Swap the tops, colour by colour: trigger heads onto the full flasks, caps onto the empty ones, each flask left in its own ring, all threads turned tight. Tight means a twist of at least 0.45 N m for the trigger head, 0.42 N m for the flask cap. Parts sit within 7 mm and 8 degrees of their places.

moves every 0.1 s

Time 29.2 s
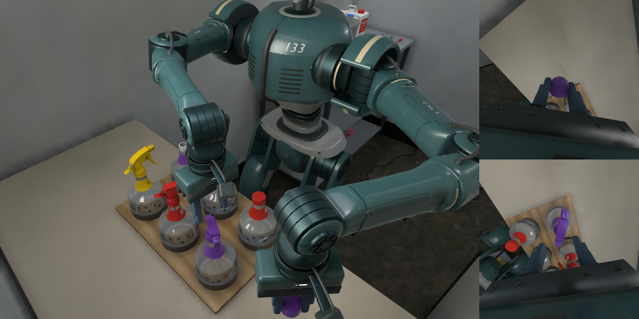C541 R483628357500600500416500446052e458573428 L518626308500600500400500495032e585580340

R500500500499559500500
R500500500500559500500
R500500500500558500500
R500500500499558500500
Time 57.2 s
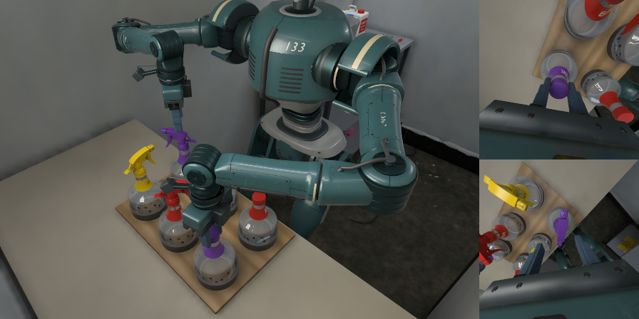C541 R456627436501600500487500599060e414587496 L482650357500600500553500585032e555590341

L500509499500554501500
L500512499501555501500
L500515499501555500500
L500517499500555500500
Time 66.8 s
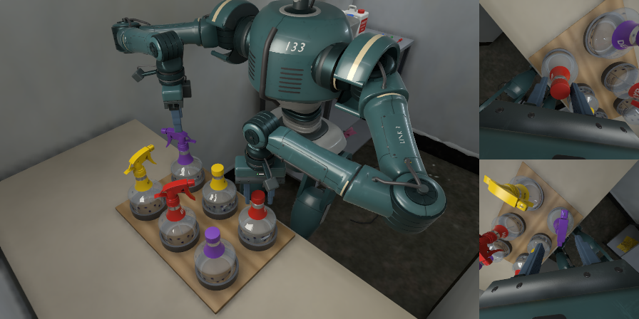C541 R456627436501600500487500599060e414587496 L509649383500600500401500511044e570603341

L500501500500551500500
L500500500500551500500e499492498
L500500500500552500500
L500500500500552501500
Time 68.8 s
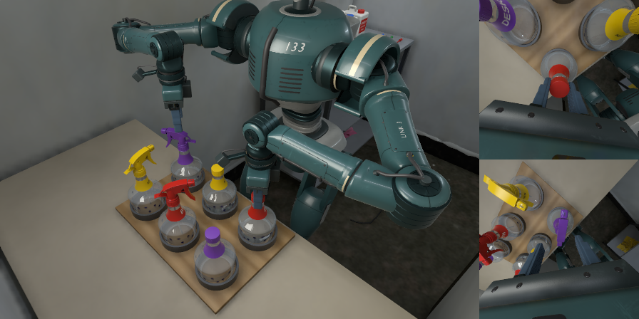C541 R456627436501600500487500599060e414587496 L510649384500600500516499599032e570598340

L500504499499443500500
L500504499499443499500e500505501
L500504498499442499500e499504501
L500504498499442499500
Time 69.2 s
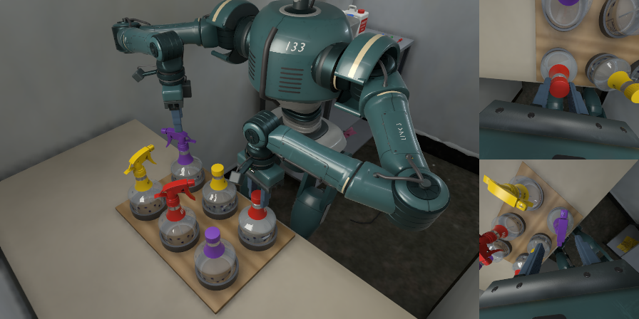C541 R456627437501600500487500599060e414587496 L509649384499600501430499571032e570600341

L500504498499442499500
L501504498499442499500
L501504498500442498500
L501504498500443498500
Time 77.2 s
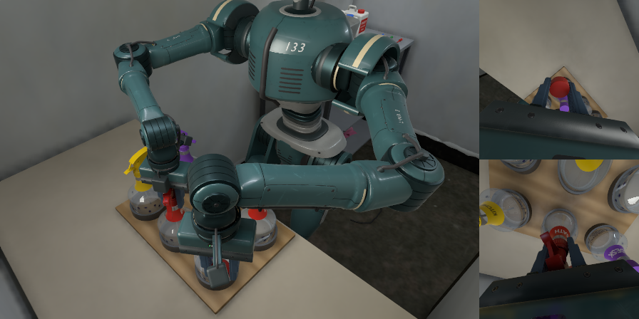C541 R457651384500600501599501488031e428588452 L490627322500600500401500515032e561586340

R501505499500464499500
R501505499499483499521
R501505499499494499500
hold
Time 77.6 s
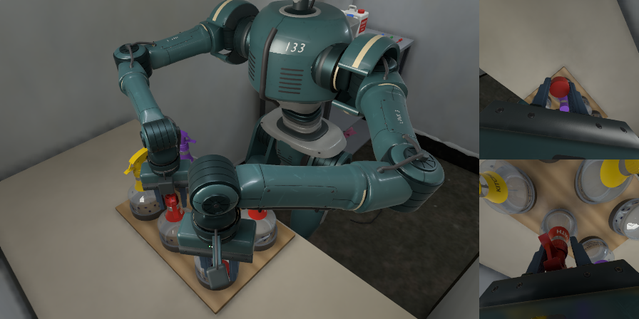C541 R457653384500600501599500512047e428588452 L490627322500600500401500515032e561586340

R500500500
R500495500
R500474500
R500451500500503500500
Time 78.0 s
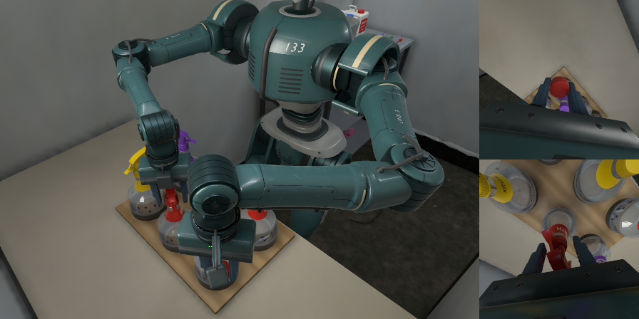C541 R457645384500600500599500511052e428586452 L490627322500600500401500515032e561586340

R501444501500523500500
R501452501500546500500
R500473500500556500500
R500491500499558500500e501489500
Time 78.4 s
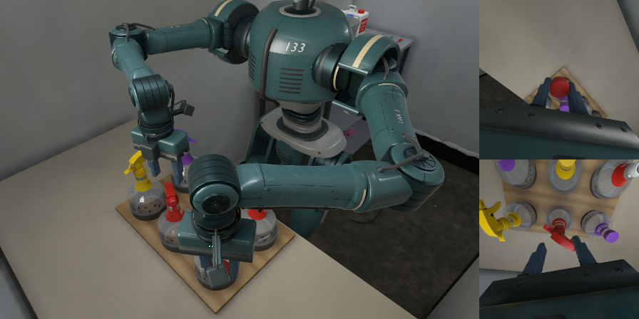C541 R457628384500600500586500448052e428577453 L490627322500600500401500515032e561586340

R500500500499559500500
R500500500499559500500
R500500500500558500500
R500501500500558500500
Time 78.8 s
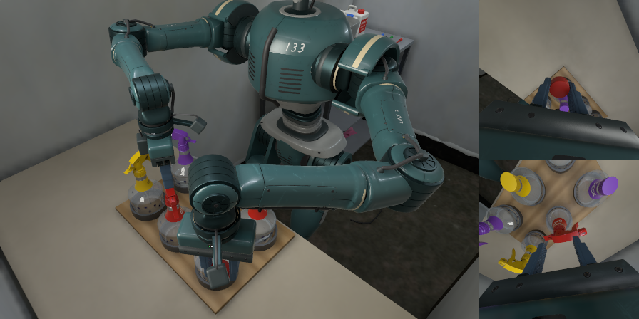C541 R457628384500600500515500401052e428574453 L490627322500600500401500515032e561586340

R500501500499558500500
R500500500499558500500
R500500500499559500500
R500501500500559500500
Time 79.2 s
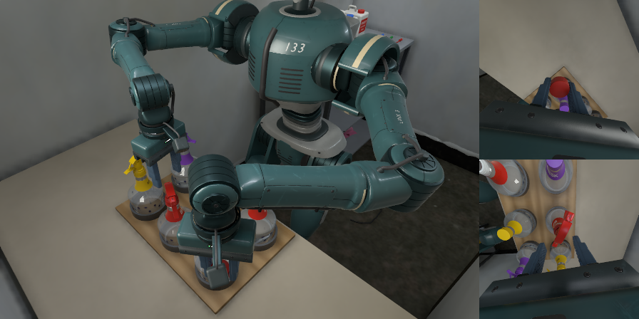C541 R457629384500600500434500425052e428573453 L490627322500600500401500515032e561586340

R501500500500558500500
R500500499499558500500e501493500
R500500500499558500500
R500500500499558500500
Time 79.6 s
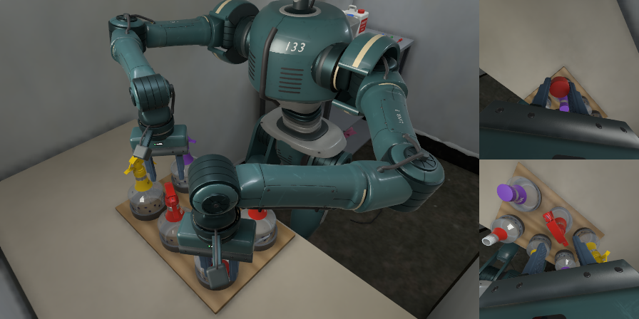C541 R457629384500600500400500502052e428571453 L490627322500600500401500515032e561586340

R500500500499559500500
R500500500500559500500
R500500500500558500500
R500500500499558500500
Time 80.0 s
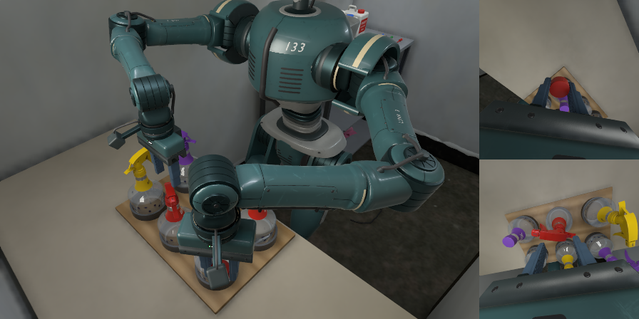C541 R457629384500600500429500570052e429569453 L490627322500600500401500515032e561586340

R500500500499558500500
R500500500500559500500e502491501
R500500500500559500500
R500503500499558500500
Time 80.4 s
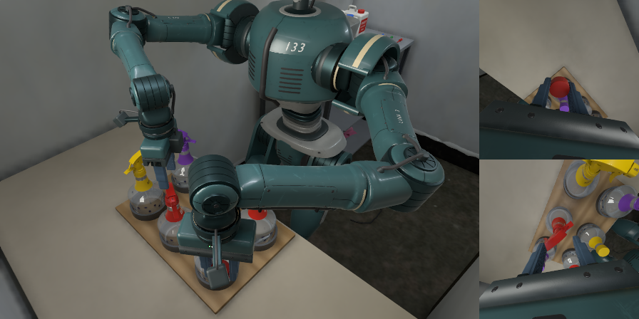C541 R457629384500600500519500598052e430566453 L490627322500600500401500515032e561586340

R500519500499558500500
R499536500500554500500
R500544500500534500500
R500540499500513500500
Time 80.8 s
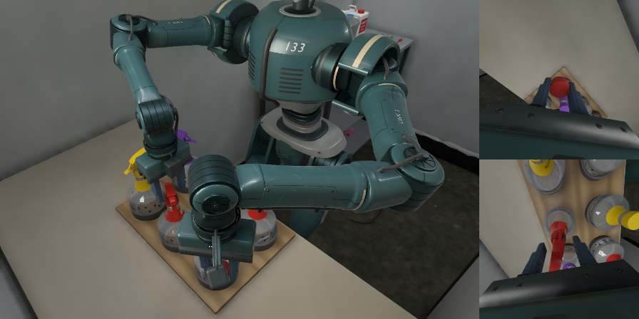C541 R457644384500600500573500569052e430570452 L490627322500600500401500515032e561586340

R500528500
R500516500500500500460
R500507500500499500460
R500502500500499500460
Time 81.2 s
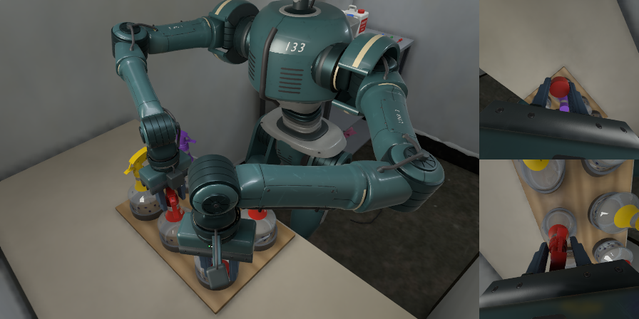C541 R457650384500600500573500568043e430575451 L490627322500600500401500515032e561586340

R500500500500500500460
R500500500500500500466
hold
R500500500500499500500
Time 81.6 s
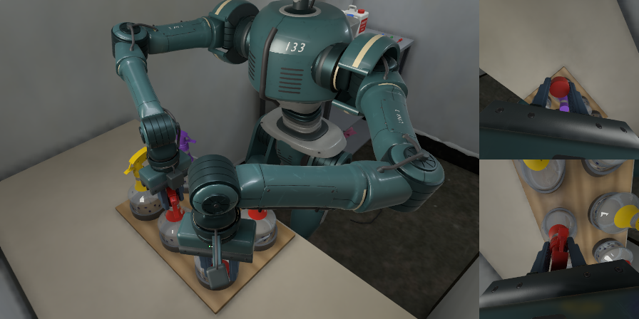C541 R457650384500600500573500568032e430575451 L490627322500600500401500515032e561586340

R500502500500492500500
R500504500500482500500
R500504500500466500500
R500504500500451500500
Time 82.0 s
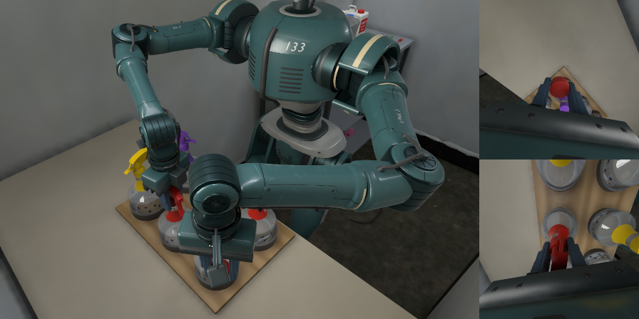C541 R457650384500600500543500590032e430576451 L490627322500600500401499515032e561586340

R500504500500444500500
R500504500500443500500
R500504500501443500500
R500504500501443500500
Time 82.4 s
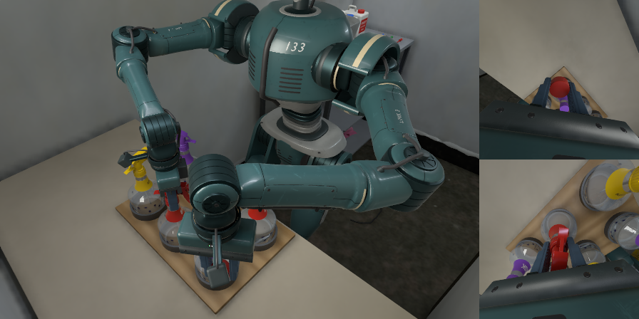C541 R457650384500600500462500593032e429577451 L490627322500600500401500515032e561586340

R500504500500442500500e500503499
R500504500500442500500e500502499
R500504499501443500500e500503500
R500504499501443500500e500503500
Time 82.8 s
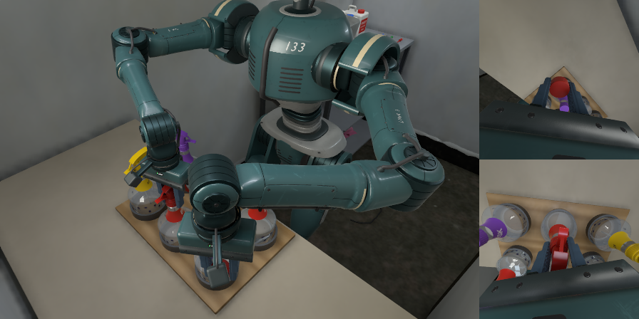C541 R457650384500600500406500533032e429578451 L490627322500600500401500515032e561586340

R500504500501443500500
R500504500501442500500
R500504500501442500500
R500505500501443500500
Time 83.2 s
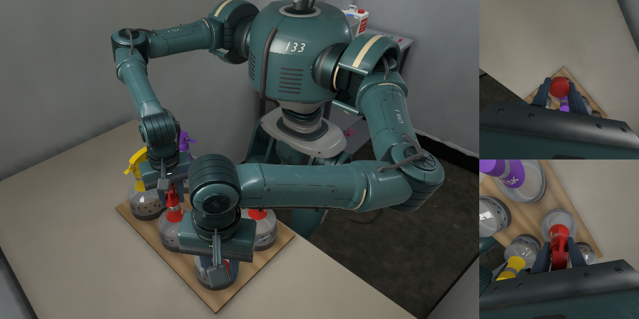C541 R457649384500600500413500451032e429579451 L490627322500600500401500515032e561586340

R500505500501443500500
R500505500501445500500
R500505500501454500500
R501503500501466500500
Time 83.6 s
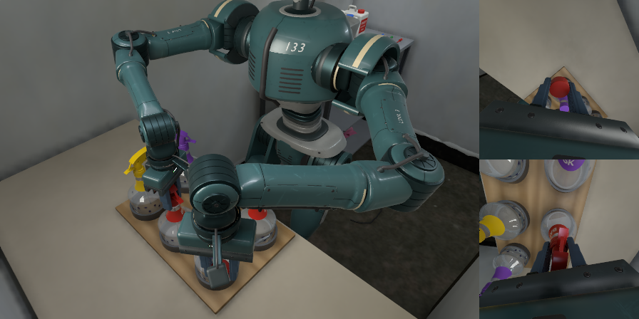C541 R457649384500600500466500406032e428580452 L490627322500600500401500515032e561586340

R501496501500482500500
R501486501500493500500
R500473500
R500468500
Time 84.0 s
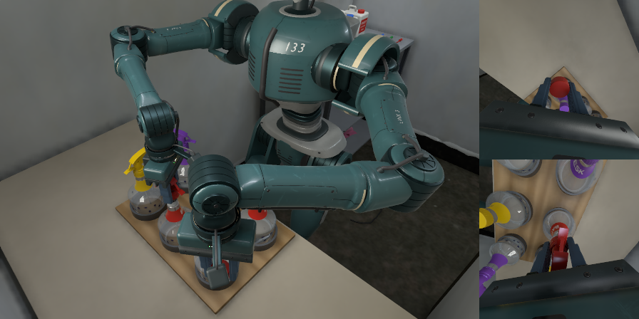C541 R457642384500600499477499403032e428577452 L490627322500600500401500515032e561586340

R500478500
hold
hold
R500500500
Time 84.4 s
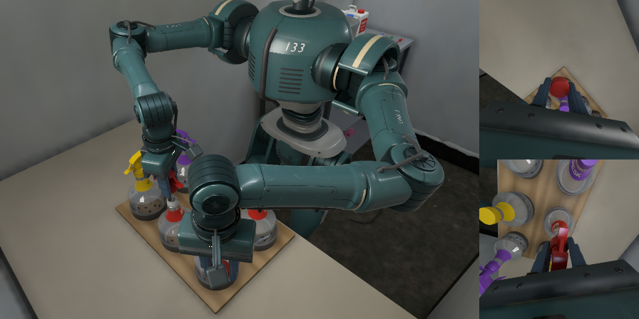C541 R457638384500600500477500403032e428575453 L490627322500600500401500515032e561586340

R500498500
R500487500500496500500
R500474500500491500500
R500461500500488500500
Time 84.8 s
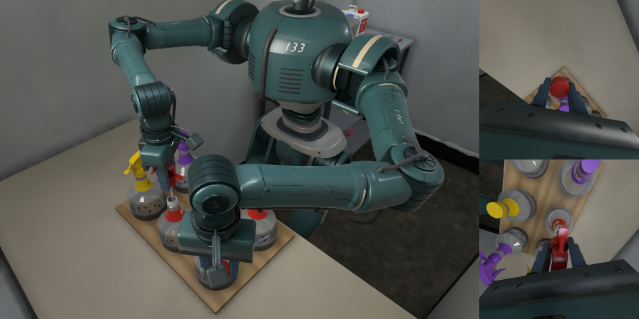C541 R457632384500600500483500401032e428572453 L490627322500600500401500515032e561586340

R501452500501487500500e505474502
R503446501501486500500
R510446501500485500500
R529462500500486500500
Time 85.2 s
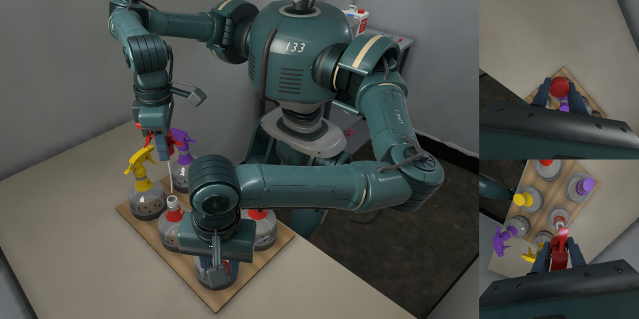C541 R460608384500600499507499400032e431561453 L490627322500600500401500515032e561586340

R548481499501486500500
R559494499501485500500
R561499500500486500500
R560501500500486500500
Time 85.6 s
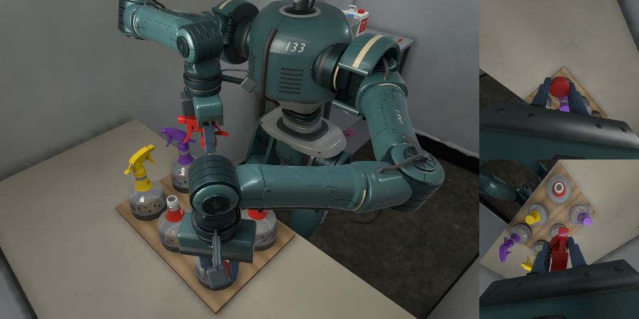C541 R482605384500600500525500403032e440558445 L490627322500600500401500515032e561586340

R559500500500486500500
R555501500500486500500
R548503500500486499500
R531510500500487499500
